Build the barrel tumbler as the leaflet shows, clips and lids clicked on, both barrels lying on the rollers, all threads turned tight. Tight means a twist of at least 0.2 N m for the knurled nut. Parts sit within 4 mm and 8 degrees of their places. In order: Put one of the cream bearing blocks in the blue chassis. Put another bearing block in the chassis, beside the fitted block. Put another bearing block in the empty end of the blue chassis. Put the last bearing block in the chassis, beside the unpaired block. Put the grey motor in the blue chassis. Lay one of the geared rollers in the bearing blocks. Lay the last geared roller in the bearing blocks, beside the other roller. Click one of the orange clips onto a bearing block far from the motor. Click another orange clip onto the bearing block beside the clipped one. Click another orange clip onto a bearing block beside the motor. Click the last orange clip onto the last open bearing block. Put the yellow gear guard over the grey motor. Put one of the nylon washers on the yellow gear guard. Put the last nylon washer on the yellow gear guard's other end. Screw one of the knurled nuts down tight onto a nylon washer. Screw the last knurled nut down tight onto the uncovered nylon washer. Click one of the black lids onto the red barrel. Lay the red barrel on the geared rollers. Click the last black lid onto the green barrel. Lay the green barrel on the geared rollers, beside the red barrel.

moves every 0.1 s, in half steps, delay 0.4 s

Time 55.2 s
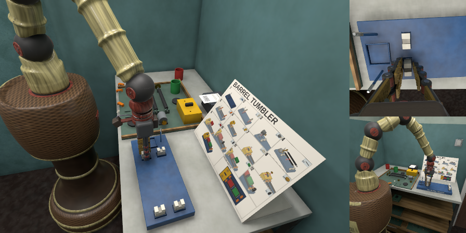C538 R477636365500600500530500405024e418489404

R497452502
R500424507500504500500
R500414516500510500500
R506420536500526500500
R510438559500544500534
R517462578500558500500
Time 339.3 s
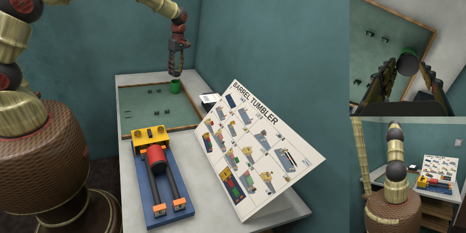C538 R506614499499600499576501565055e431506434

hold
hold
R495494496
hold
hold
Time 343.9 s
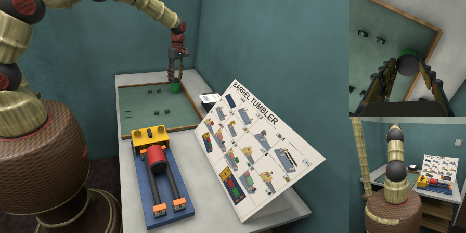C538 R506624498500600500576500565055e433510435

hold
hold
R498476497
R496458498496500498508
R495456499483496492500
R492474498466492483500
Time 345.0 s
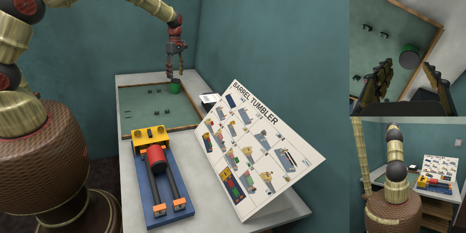C538 R505617498511597480573506568075e429510442

R492490502469472444500
R492492502477472451500
R493496504484474458500
R495506503490482471500
R496516500495490484500
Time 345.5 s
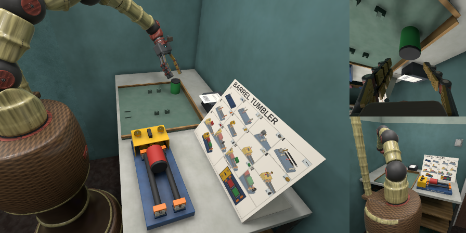C538 R504616499556569453561505579075e415516454

R497512499
R499502498499498498500
R498496497
hold
R498498497
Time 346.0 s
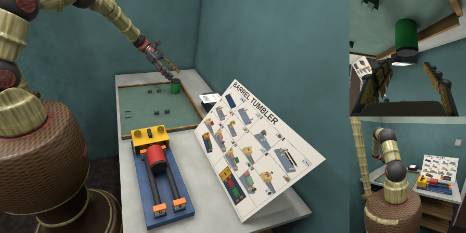C538 R503619500575550457550500587075e410519456

R500512496
R500530493
R499544491
R500550493
R500550496
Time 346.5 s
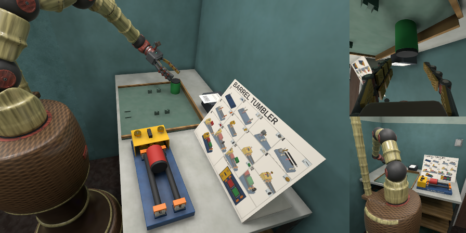C538 R503619500575550457549500587075e410519456

R498548497
R498536497
R498524497
R498510497
hold
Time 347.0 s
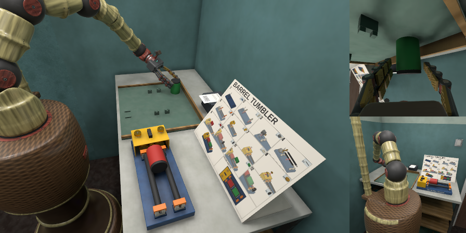C538 R503633499575550457549500587075e412529459

hold
R499494498500500500473
R499496498
hold
hold
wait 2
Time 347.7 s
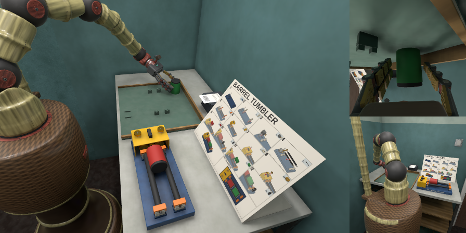C538 R503637499575550457549500587075e412531460

hold
hold
hold
hold
hold
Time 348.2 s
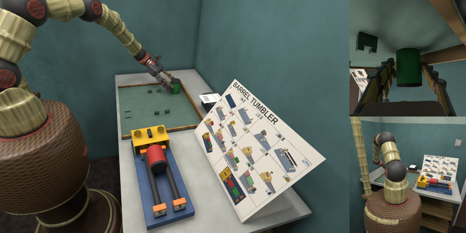C538 R503637499575550457549500587058e412531460

hold
R498472497
R499446494
R498420480500506504500
R496414458497512511500
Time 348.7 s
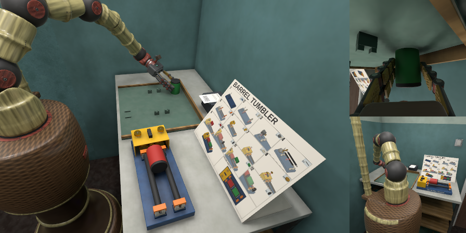C538 R503637499575550457549500587058e412531460

R496424435495520519500
R495442414494526525500
R496456402493528527500
R495460400494528529500
R493462399496528528500
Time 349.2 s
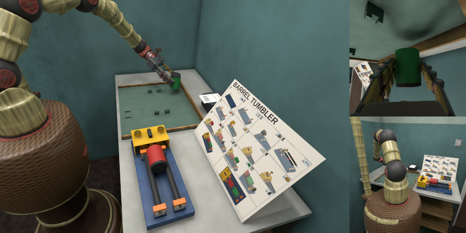C538 R503622494571553453553504585058e412517454

R493462399499528529500
R492466397500526531500
R493468396503526531500
R493472396507526531500
R492474395509526530500
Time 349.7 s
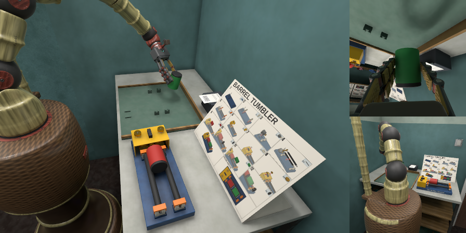C538 R502611469543566438569522570058e419505442

R492476395511524530500
R492478395515524528500
R493480392517524527500
R492484390518524526500
R493486392522522524500
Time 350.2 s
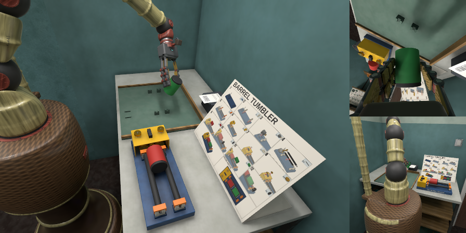C538 R500605443509576436574538555058e426496426

R493488392524522520500
R495488391528520518500
R495490391528520516500
R495490391529520513500
R492492390530520510500
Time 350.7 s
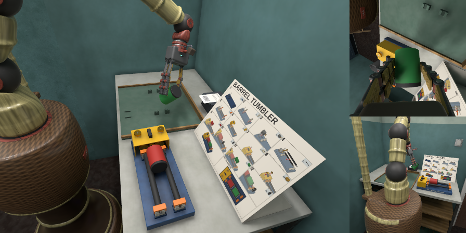C538 R499601415478585453575546548058e431489406

R494492389532520506500
R495492391533518504500
R495494391532518499500
R495494391533518496500
R496492390531518493500
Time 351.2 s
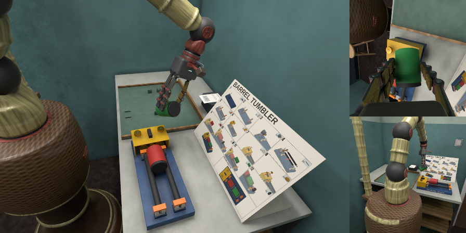C538 R497600387461591483578542546058e433484384

R496492390529518490500
R496492393528518485500
R495492395529518482500
R494496398526516482500
R495506407523516484500
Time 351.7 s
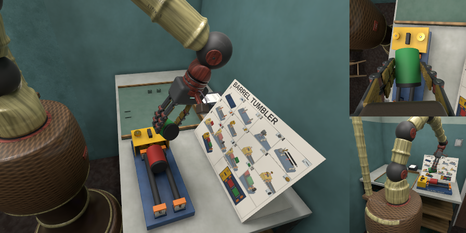C538 R497599359464592518587526542058e431483362

R497534437516512488500
R498562466508506493500
R498578492
R497578502500500500500
R498566504
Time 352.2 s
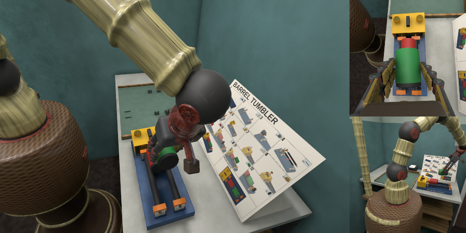C538 R496599332483588545595503532058e428487343

R497548502499500498500
R496524500
hold
R497494502
Re502516499
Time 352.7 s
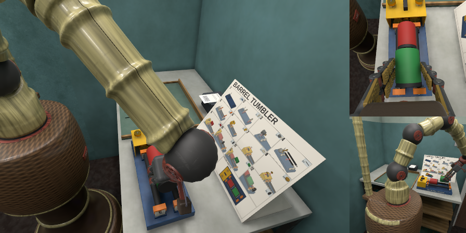C538 R497619329484587548595501530058e434496338

hold
hold
R497506502
R498516504
R496520505
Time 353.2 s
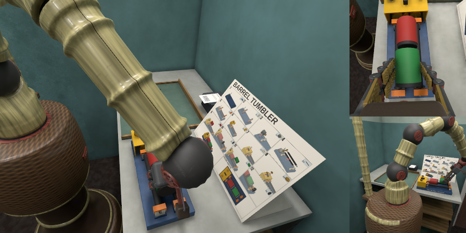C538 R496621329485587547595500530058e434497338

R498516504
R497512502
R497510502
hold
hold
